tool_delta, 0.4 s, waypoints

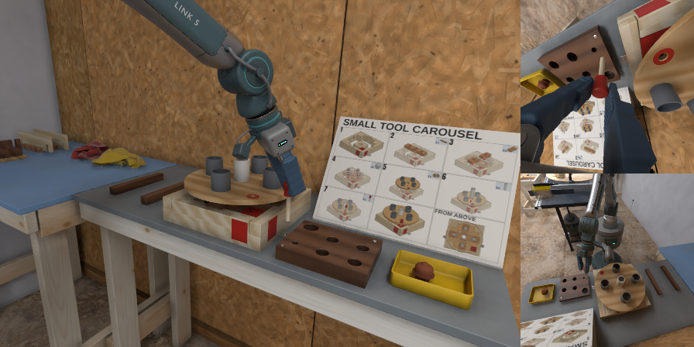R 71 212 645, 39 88 25, -36 -10 93, 23. Camera 1182, 1 28 96, 100 -4 0

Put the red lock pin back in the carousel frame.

R530593444492502486477
